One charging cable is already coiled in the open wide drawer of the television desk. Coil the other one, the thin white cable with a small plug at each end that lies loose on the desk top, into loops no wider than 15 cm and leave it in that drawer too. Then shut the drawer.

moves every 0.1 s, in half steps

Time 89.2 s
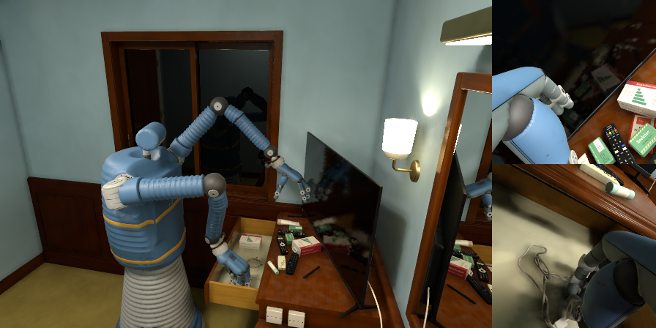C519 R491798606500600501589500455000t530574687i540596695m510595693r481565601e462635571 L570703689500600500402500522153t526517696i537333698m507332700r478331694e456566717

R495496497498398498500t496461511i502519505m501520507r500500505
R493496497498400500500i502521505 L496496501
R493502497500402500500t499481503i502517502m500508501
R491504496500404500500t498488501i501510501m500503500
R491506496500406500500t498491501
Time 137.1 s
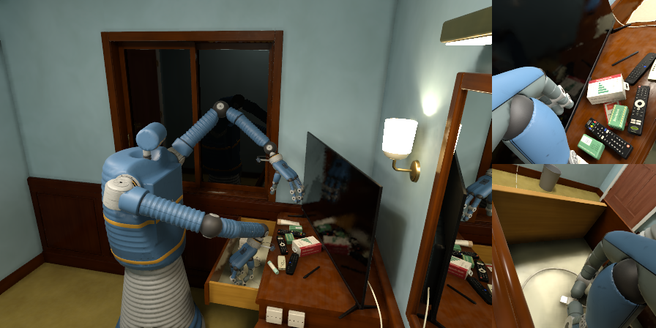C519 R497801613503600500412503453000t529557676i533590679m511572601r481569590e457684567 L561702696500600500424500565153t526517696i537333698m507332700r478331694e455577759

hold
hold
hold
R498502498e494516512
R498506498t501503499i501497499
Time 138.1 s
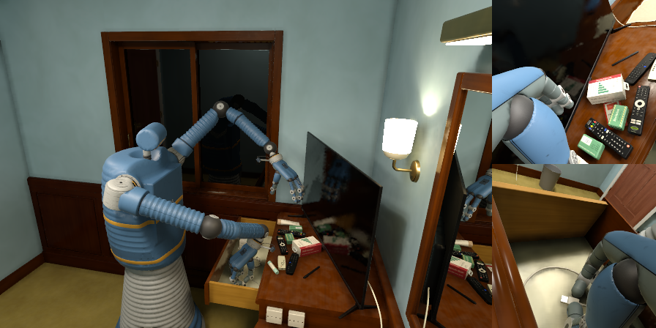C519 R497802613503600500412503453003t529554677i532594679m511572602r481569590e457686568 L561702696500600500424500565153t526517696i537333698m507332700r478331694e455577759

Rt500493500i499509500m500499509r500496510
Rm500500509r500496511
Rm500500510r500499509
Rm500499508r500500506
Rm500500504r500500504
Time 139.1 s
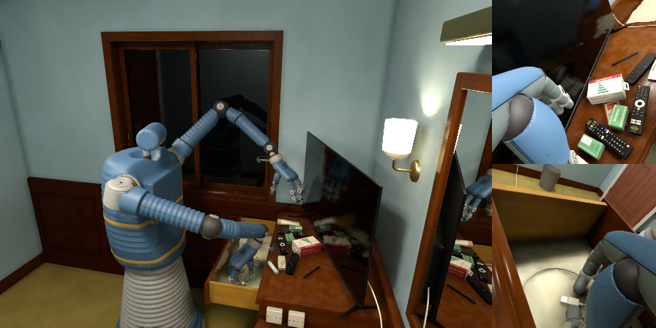C519 R497801613503600499412503453012t529548676i531602679m511570619r482565606e457686567 L561702696500600500424500565153t526517696i537333698m507332700r478331694e455577759

R496450499
R496424499e509466486
R496406499e511456483
R497386497e512444481
R495376495501500504500e515418486
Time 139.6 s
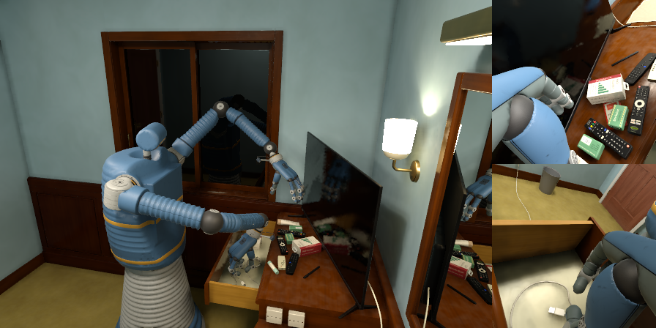C519 R497785613505600500412504453012t529548676i531602679m511570619r482565606e459676561 L561702696500600500424500565153t526517696i537333698m507332700r478331694e455577759

R492376494501500506500e514412491
R490384494500500508500e513404505
R490404494
R493426495500500508500
R495456497
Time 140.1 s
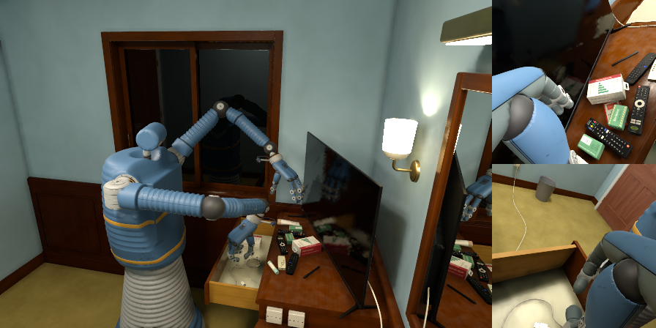C519 R495760612501600500412501453012t529548676i531602679m511570619r482565606e461656557 L561702696500600500424500565153t526517696i537333698m507332700r478331694e455577759

hold
hold
hold
hold
hold
Rt500499502i500502503m500500502
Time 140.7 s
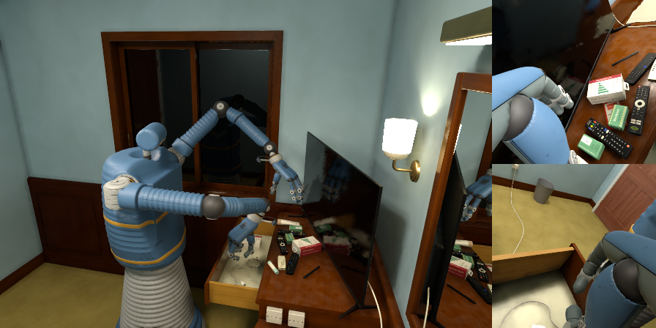C519 R495759612500600500412500453012t529548676i531602679m511570619r482565606e461655557 L561702696500600500424500565153t526517696i537333698m507332700r478331694e455577759

Rt500488512i498516514m499501514
Rt499465522i502539521m497520552
Rt499449519i508554515m498565573
Rt499448507i507546504m501585561
Rt498468499i509524499m503572527
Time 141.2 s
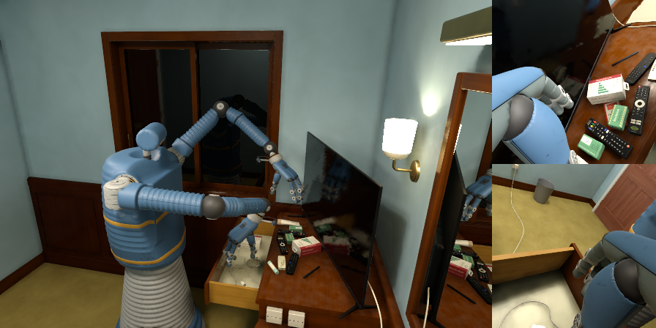C519 R495760612500600500412500453120t528497699i537660700m508627696r482565606e461655557 L561702696500600500424500565153t526517696i537333698m507332700r478331694e455577759

Ri505508498m503539503
Rt499496499m501516499
Rm500507499
hold
hold
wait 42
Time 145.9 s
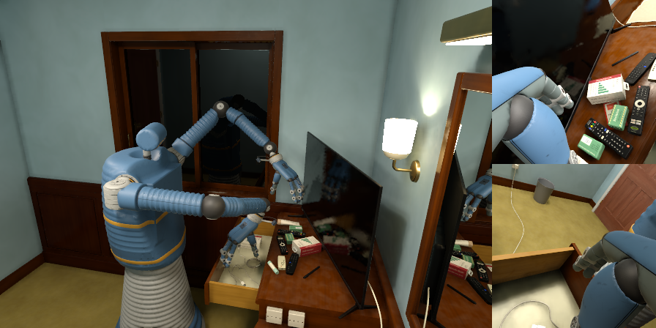C519 R495759612500600500412500453154t527483696i542667698m511668700r482565606e461655557 L561702696500600500424500565153t526517696i537333698m507332700r478331694e455577759

Re502490516
Re504468528 Le516514496
Re504446536
Re506446546
Re503440549
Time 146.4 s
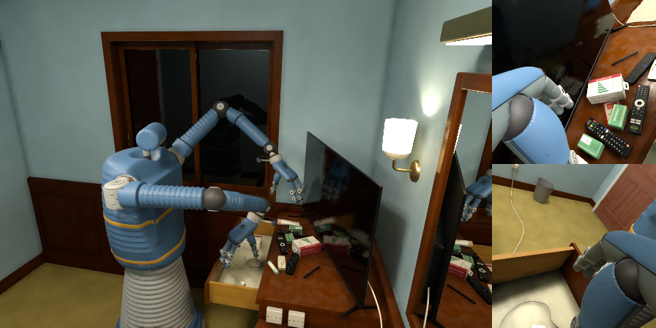C519 R495760612500600500412500453154t527483696i542667698m511668700r482565606e462647561 L561703696500600500424500565153t526517696i537333698m507332700r478331694e455577759

Re502440555
Re500450553
Re499454558
Re497458560
Re497462566
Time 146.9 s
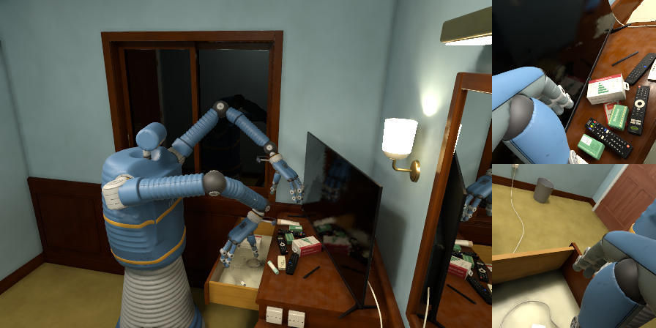C519 R495760612500600500412500453154t527483696i542667698m511668700r482565606e461633571 L561702696500600500424500565153t526517696i537333698m507332700r478331694e455577759

Re495466569
Re493470569
R498496498500504500500t500511502i500490502m500495500e495482557
R498496498500524500500t500518502i500483502m500488500e502512510
R498496498500550500500i500485501m500488500e508540453
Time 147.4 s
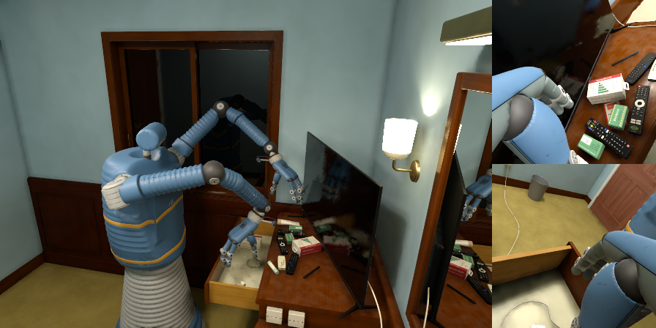C519 R495759612500600500408500461134t527497699i542654700m511659700r482565606e459624582 L561702696500600500424500565153t526517696i537333698m507332700r478331694e455577759

R497498497500584500500t499511500i500490500m500488500e510556409
R497498495500610500500t499510499i500491499m500488500
R497498495502626500500t500511500i500490500m500488500
R497496497502630500500t500512500i500489500m500488500
R497496497504630499500t500511500i500488500m500488500
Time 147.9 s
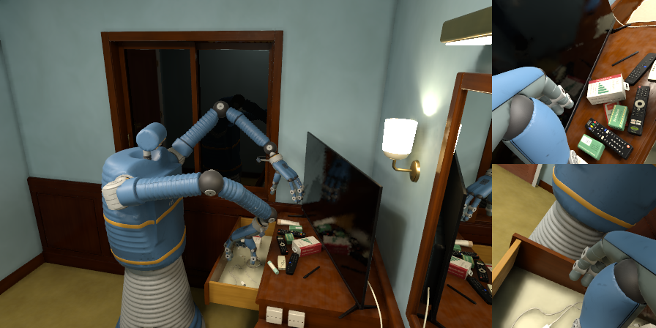C519 R495760612501600498411501545100t526513698i542638700m511641699r482565606e459627559 L561702696500600500424500565153t526517696i537333698m507332700r478331694e455577759

R498494498504628499500t500509500i500489500m500488500
R498492498506626499500t500509500i500489500m500488500
R496492499506624499500t500509500i500488500m500488500
R495494497506620499500t500509500i500488500m500488500
R496494499506616499500t500509500i500488500m500488500
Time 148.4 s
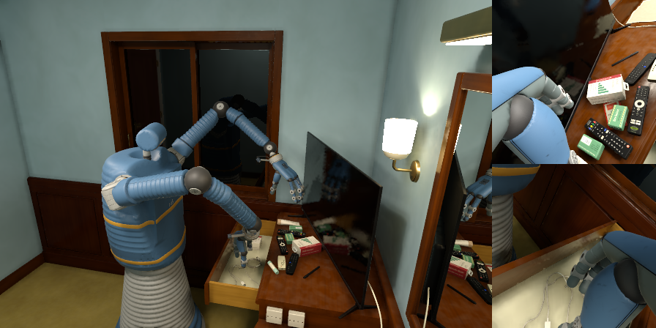C519 R495760612500600498487502599067t526527698i542619700m511621700r482565606e449616535 L561702696500600500424500565153t526517696i537333698m507332700r478331694e455577759

R496494499506612499500t500509500i500488500m500488500
R496494501504608499500t500509500i500487500m500488500
R496494501504606499500t500510500i500494500m500488500
R496496501504604499500t500510500i500494500m500495500e491492486
R496496499502602500500t500510500m500495500e500510490
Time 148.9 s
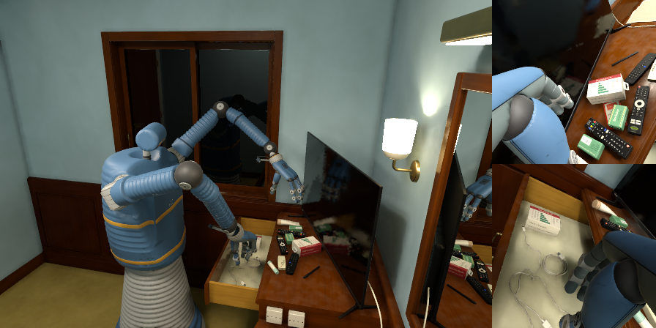C519 R496759612500600500566500575037t527542698i542605700m511606700r482565606e442607527 L561702696500600500424500565153t526517696i537333698m507332700r478331694e455577759

R494498499500602500500t500501499i500495499m500498499r500500499
R493498497500604500500t500501500i500499500m500498500r500499500
R494498499500608500500t500501500i500499500r500499500
R496498501500612500500t500506499i500498500m500498500r500500497e551534579
R495500503498618500500t500501500i500500499m501500500r500501500
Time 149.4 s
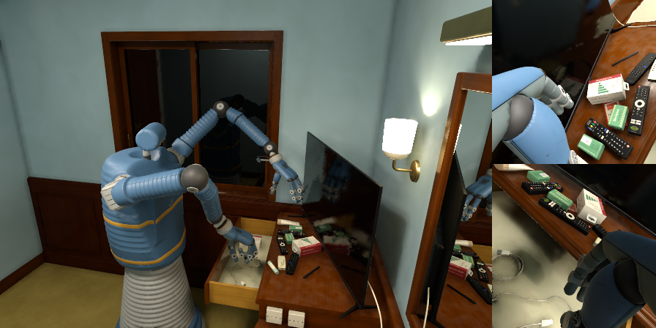C519 R496759612500600501600500500029t527547698i542601700m511603699r482564605e447612532 L561702696500600500424500565153t526517696i537333698m507332700r478331694e455577759

R495500503498622500500t500501500i500501500
R495498503498626500500r500500502e553550617
R495498503498626502500
R495498503498628502500m499499500
R495498503498628502500
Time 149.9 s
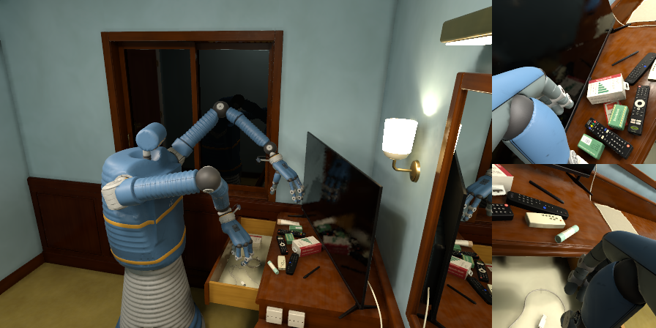C519 R495759611500600501555501416031t527547698i542603700m511603700r482565606e457622555 L561702696500600500424500565153t526517696i537333698m507332700r478331694e455577759

R495498505498628502500e529582565
R497498505498626500500
R497500503500626500500
R496500501500628500500
R498500500502628500500
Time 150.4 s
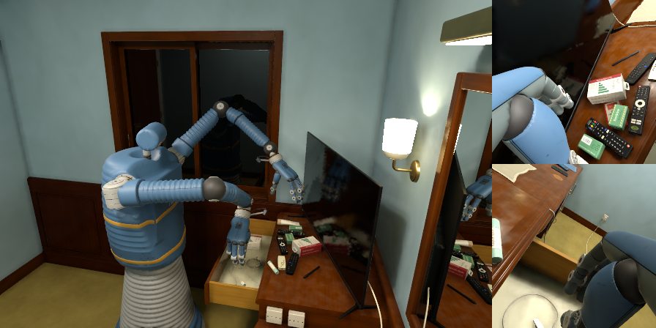C519 R495759612500600499459499409030t527547698i542603700m511603699r482565606e461638565 L561703696500600500424500565153t526517696i537333698m507332700r478331694e455577759

R498498500502628500500
R498498500502628500500
R498498498502628500500
R500498498502628500500
R500498498503628497500
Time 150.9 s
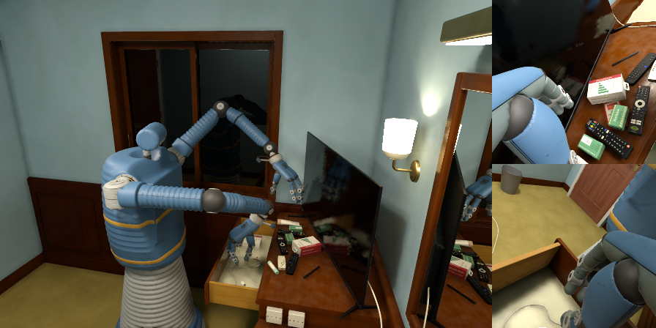C519 R495759612500600498401499485030t527547698i542603700m511603699r482565606e461648558 L561702696500600500424500565153t526517696i537333698m507332700r478331694e455577759

R500498498503630497500
R499498496503630497500
R499496496506622499500
R500494498506600499500
R500500498506572499500
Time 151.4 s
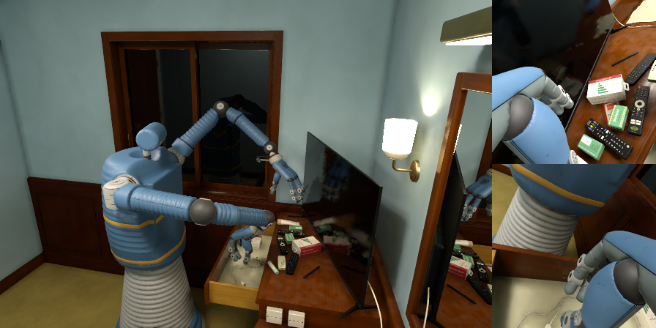C519 R495760612500600498427502568030t527547698i542603700m511603699r482565606e454648532 L561702695500600500424500565153t526517696i537333698m507332700r478331694e455577759

R502516498506540499500
R503540495
R506560492
R508568492
R506564492
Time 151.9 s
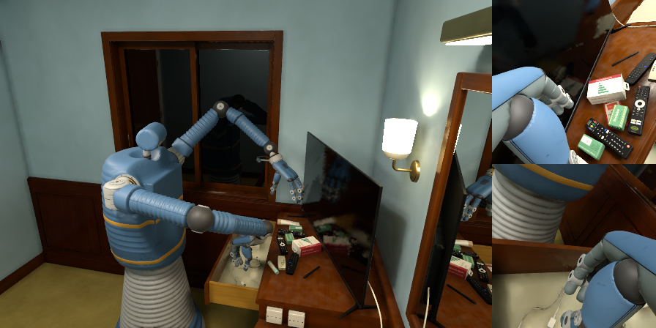C519 R497771611500600500436500576030t527547698i542603700m511603699r482565606e452654527 L561703696500600500424500565153t526517696i537333698m507332700r478331694e455577759

R505548495
R501526496
hold
hold
hold
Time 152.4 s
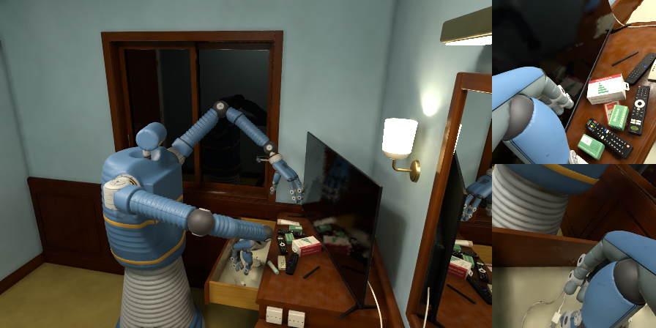C519 R497776610500600500435500576030t527547698i542603700m511603699r482565606e452658529 L561702696500600500424500565153t526517696i537333698m507332700r478331694e455577759

R500512498
R500532498
R502552498
R502560498
R502560498
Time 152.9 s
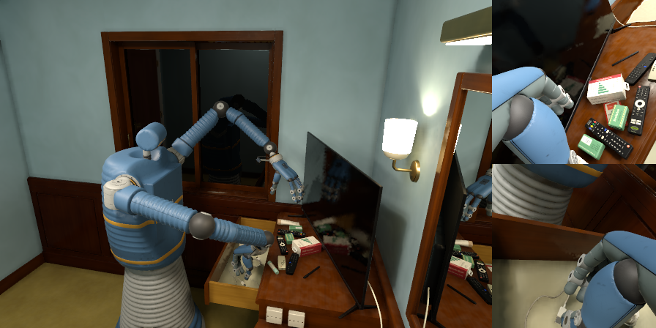C519 R498785610500600500435500576030t527547698i542603700m511603699r482565606e452664531 L561702696500600500424500565153t526517696i537333698m507332700r478331694e455577759

R500558498
R498552498
R498544500
R498534500
R498524498
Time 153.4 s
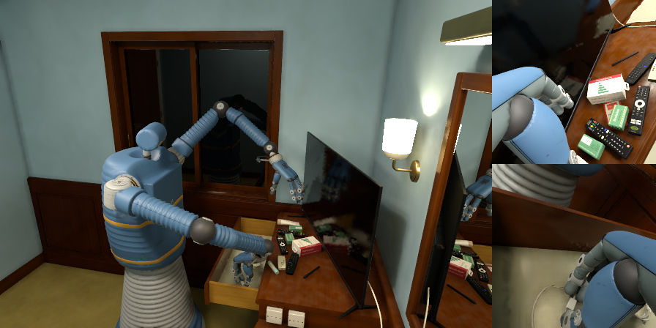C519 R498796610500600500435500576030t527547698i542603700m511603699r482565606e453672535 L561702696500600500424500565153t526517696i537333698m507332700r478331694e455577759

R496514499
hold
R498502498
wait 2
R494502493500490500500
R490502490500476500500
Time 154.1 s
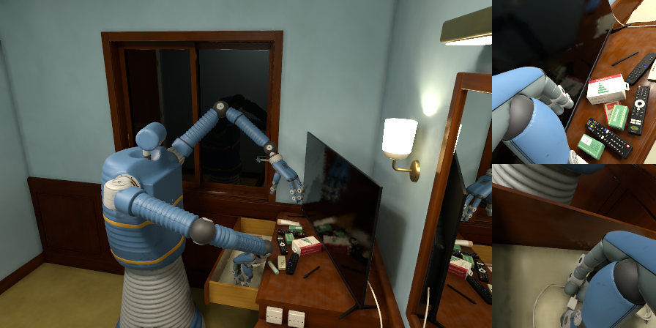C519 R498797610500600500434501576030t527547698i542603700m511603700r482565606e453673535 L561702696500600500424500565153t526517696i537333698m507332700r478331694e455577759

R485502487500464500500
R485502487500456500500
R488502491500440500500
R492502494500424500500
R495502497498406500500t500498501
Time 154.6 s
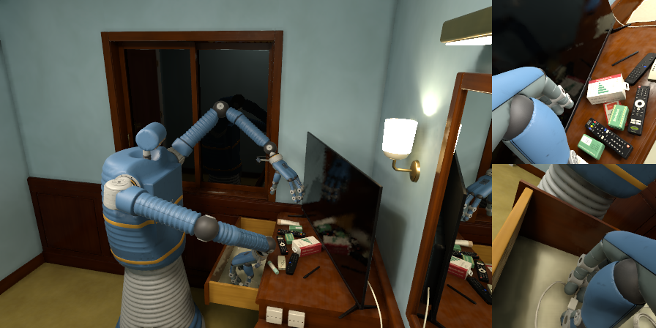C519 R496797608501600501411500545029t528548698i542603700m511603699r482565606e456674545 L561702696500600500424500565153t526517696i537333698m507332700r478331694e455577759

R498502500496394501500t498493501i500505500m500505500
R498504500496388501500t498483501i500515500m500513500
R498504500496386501500t497476500i500521500m500516500
R498502498496386499500t497476499i500519499
R498502500498386498500t498481499i500514499
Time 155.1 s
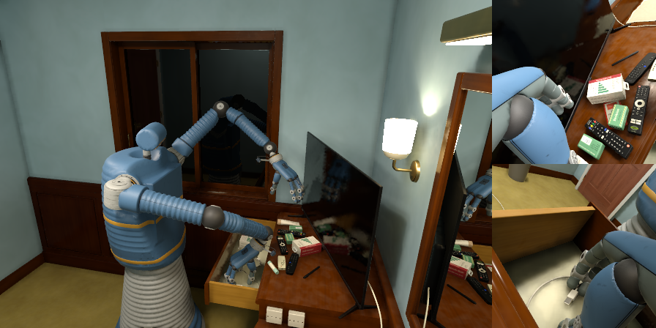C519 R496797608500600501407501464066t526527698i541621699m511618699r482565606e460672566 L561703696500600500424500565153t526517696i537333698m507332700r478331694e455577759

R498502498498386498500t500495500i501508500
R497500497498386498500t501506501i501503501
R497502497498382498500t501510501i501498501m501502501
R499502496498376498500i501496501
R498502498498372500500t500516498i500494500m500493499r500500498
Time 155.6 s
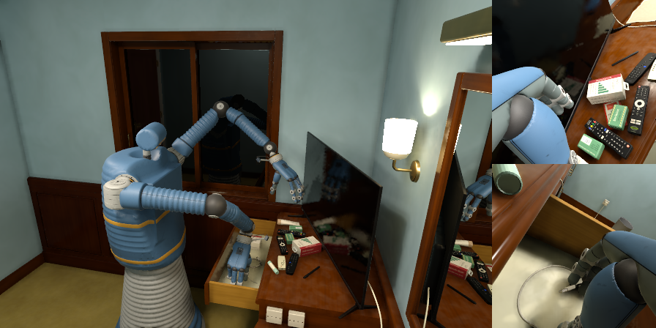C519 R496797608501600501461501408070t527528698i542628699m511619699r482565606e462660572 L561702696500600500424500565153t526517696i537333698m507332700r478331694e455577759

R496502501498370500500t502534492i499484498m499483495r500500495
R496502501498370502500t503547486i498476496m499475492
R496500501498374502500t503533490i498479497m499481495r500500495
R494498499498394502500t497470506i501507502m501518505r500500504
R494496499500418500500t496458511i502517504m501525507
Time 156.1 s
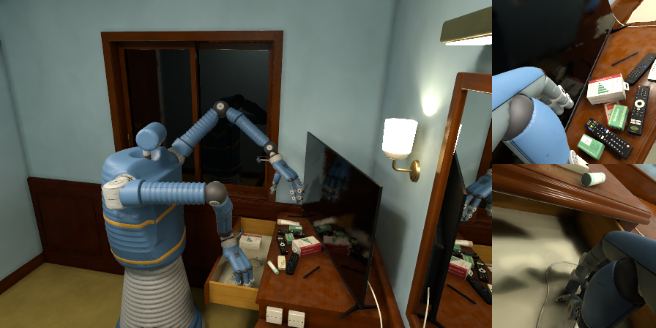C519 R496798608500600500563500422009t529567690i540605697m510598695r482565601e462644570 L561702696500600500424500565153t526517696i537333698m507332700r478331694e455577759

R494496499500452500500i502519503m501524505
R496500499t499487502i502512502m500508501r500500502
R496502499500496502500t499493501i501507501m500501500
Rt499493501i501503501
Ri500502500
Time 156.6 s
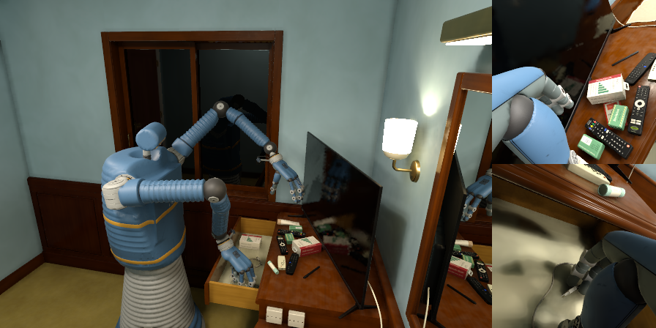C519 R496797608500600500578500437066t526530698i542624700m511620699r482564607e462640568 L561702696500600500424500565153t526517696i537333698m507332700r478331694e455577759

Ri500501500
Ri500499500
Rt500498500i500501500
Rt501508499i499496499m500497499r500500498
R496502499500494500500t501517497i499491498m500493498r500500495
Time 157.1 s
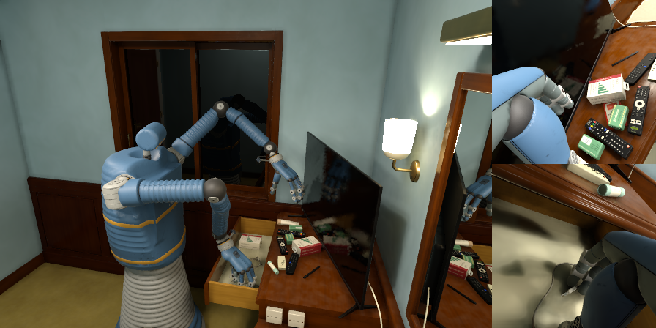C519 R496797608500600500578500437066t526529698i542623700m511619699r482564606e462640568 L561702696500600500424500565153t526517696i537333698m507332700r478331694e455577759

R496502499500476500500t502525496i498487498m500489498
R500502498500452500500t501518497i499490499m500492499r500500495
R498500498500426500500t500504500i500495500m500496500r500500495e494464485
R496500499500406500500t499480503i501508501m500510502r500500505
R494500499500402502500i502511502
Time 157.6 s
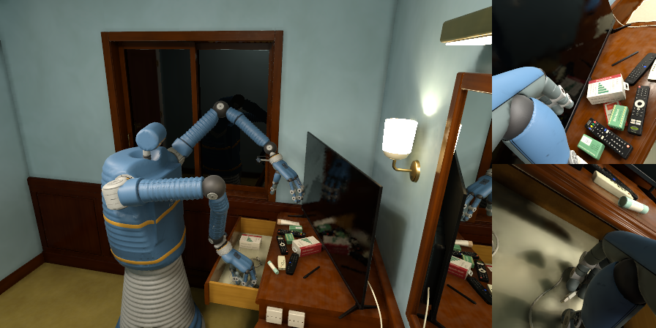C519 R497797608501600500596499473038t528547696i541612699m511611698r482564600e461635565 L561702696500600500424500565153t526517696i537333698m507332700r478331694e455577759

R491500498500432502500t499481503i501511502
Rt498486502i501506501
R494502499502492500500t498491501
hold
R496502499500500500500i500499500
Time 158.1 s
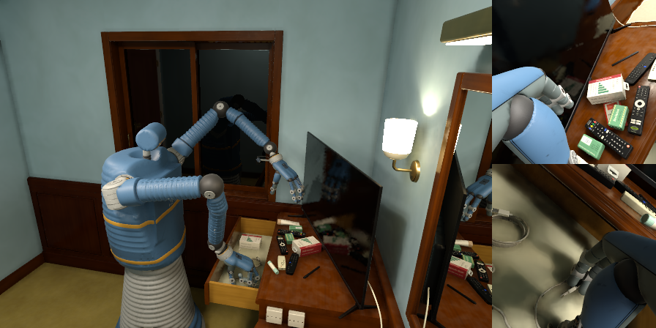C519 R497797608500600500600500503066t526529698i542624700m511619699r482565606e460632559 L561702696500600500424500565153t526517696i537333698m507332700r478331694e455577759

Rt499495500
Rt500498500i499500500
R498496498t501509499i499496499m500497500r500500498
Rt501517498i499492499m500494499r500500495
Rt501520497i499490498m500493498
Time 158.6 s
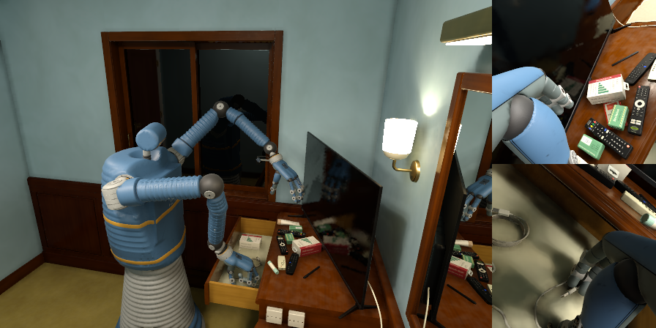C519 R496797608500600500600500503058t527535698i541620700m511617699r482565604e460632559 L561702696500600500424500565153t526517696i537333698m507332700r478331694e455577759

Rt501515497i499492499m500493498r500500495
Rt501510498i500493499m500494499r500500495
Rt499484502i501506501m500507502r500500506
hold
Rr500500507
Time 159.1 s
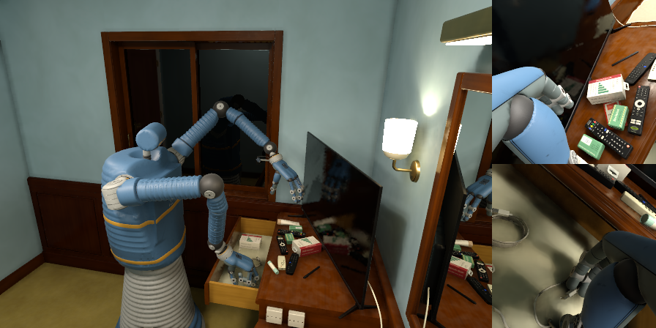C519 R496797608500600500600500503055t527536697i542617699m511616699r482564605e460631559 L561702696500600500424500565153t526517696i537333698m507332700r478331694e455577759

hold
hold
hold
R498502498500486500500
R498504500500468500500
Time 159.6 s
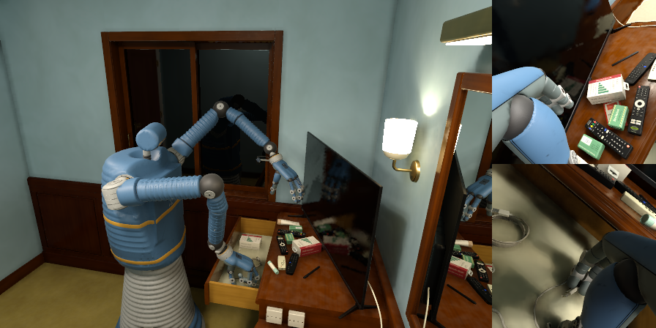C519 R496797608500600500600500503063t526531698i542620699m511619699r482564607e460631559 L561702696500600500424500565153t526517696i537333698m507332700r478331694e455577759

R498504500500440500500
R500502498502416500500
R497502495502400500500
R493502495502396500500
R493502495502398500500
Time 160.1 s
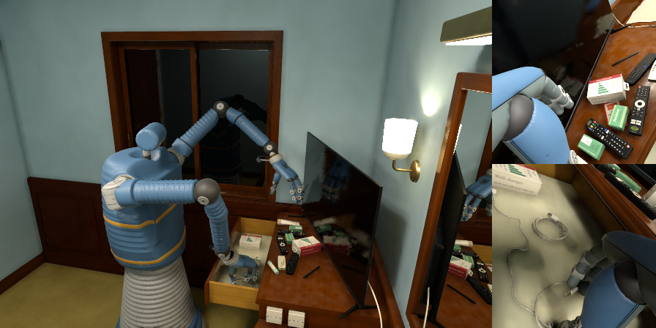C519 R497797609500600500583500555063t527530698i542620699m511619699r482564607e456633542 L561702696500600500424500565153t526517696i537333698m507332700r478331694e455577759

R494502493502406500500i500499500m500501500
R497502488500412500500i500499501e441628360
R497502486502416498500e447638393
R497504486502414500500e461636435
R494504491504414499500 L498496500
